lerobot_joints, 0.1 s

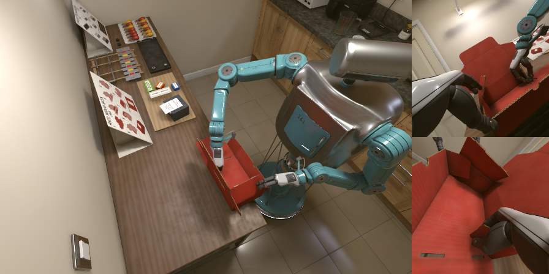R joints 79 39 -100 89 83 -33 -10, 507 -114 896, 1 1 -100, 51 86 1, 0, tips 17 40 123, 20 53 124, 5 51 124. L joints -16 16 -25 138 -16 -40 30, 388 93 978, 56 -29 -77, -79 10 -61, 76, tips 15 -1 124, 22 -92 126, 4 -92 126. Torso joints 365. Base. Camera 790 285 1897, -26 -49 -83, -88 48 -1
{"right_j1.pos": 78.5, "right_j2.pos": 38.7, "right_j3.pos": -99.6, "right_j4.pos": 89.2, "right_j5.pos": 83.4, "right_j6.pos": -33.0, "right_j7.pos": -9.9, "right_grip.pos": 0, "right_thumb_x.pos": 17.2, "right_thumb_y.pos": 39.9, "right_thumb_z.pos": 122.8, "right_index_x.pos": 20.0, "right_index_y.pos": 52.6, "right_index_z.pos": 123.9, "right_middle_x.pos": 4.7, "right_middle_y.pos": 51.4, "right_middle_z.pos": 123.8, "left_j1.pos": -15.6, "left_j2.pos": 15.8, "left_j3.pos": -25.3, "left_j4.pos": 138.0, "left_j5.pos": -15.6, "left_j6.pos": -39.6, "left_j7.pos": 30.1, "left_grip.pos": 79, "left_thumb_x.pos": 15.3, "left_thumb_y.pos": -1.4, "left_thumb_z.pos": 124.4, "left_index_x.pos": 21.9, "left_index_y.pos": -92.1, "left_index_z.pos": 125.7, "left_middle_x.pos": 3.7, "left_middle_y.pos": -91.9, "left_middle_z.pos": 125.6, "t1.pos": 365.4, "forward.pos": 0.0, "left.pos": 0.0, "turn_left.pos": 0.0}

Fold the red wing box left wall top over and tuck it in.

{"right_j1.pos": 77.2, "right_j2.pos": 38.1, "right_j3.pos": -100.2, "right_j4.pos": 87.7, "right_j5.pos": 83.5, "right_j6.pos": -32.4, "right_j7.pos": -11.0, "right_grip.pos": 0, "right_thumb_x.pos": 17.1, "right_thumb_y.pos": 55.1, "right_thumb_z.pos": 117.1, "right_index_x.pos": 19.8, "right_index_y.pos": 43.0, "right_index_z.pos": 119.9, "right_middle_x.pos": 4.8, "right_middle_y.pos": 47.3, "right_middle_z.pos": 122.1, "left_j1.pos": -10.7, "left_j2.pos": 15.5, "left_j3.pos": -25.3, "left_j4.pos": 134.9, "left_j5.pos": -13.1, "left_j6.pos": -41.5, "left_j7.pos": 29.6, "left_grip.pos": 75, "left_thumb_x.pos": 15.3, "left_thumb_y.pos": -4.9, "left_thumb_z.pos": 124.4, "left_index_x.pos": 21.4, "left_index_y.pos": -90.7, "left_index_z.pos": 125.7, "left_middle_x.pos": 3.7, "left_middle_y.pos": -90.8, "left_middle_z.pos": 125.1, "t1.pos": 364.7, "forward.pos": 0.1, "left.pos": -0.1, "turn_left.pos": 0.0}
